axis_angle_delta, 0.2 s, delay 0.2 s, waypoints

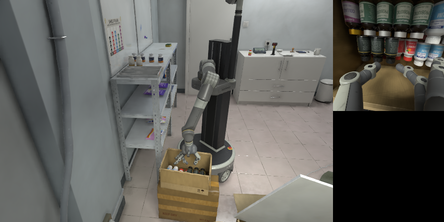R 470 267 506, -7 8 -99, 63 -77 -10, 40, tips 0 -33 176, 30 119 162, 0 30 178, -30 121 160. Base. Camera 1325 1140 1577, -53 -72 -46, -80 60 -3

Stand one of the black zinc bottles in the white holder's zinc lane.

position: 0.1 -0.3 -4.2; rotation: -0.03 -0.73 0.68 0.1; gripper: 4.0; thumb: 0.0 0.0 -0.1; index: 0.0 0.6 -0.6; middle: 0.0 0.0 0.0; ring: 0.0 0.4 -0.3
base: 0.0 0.0 0.0
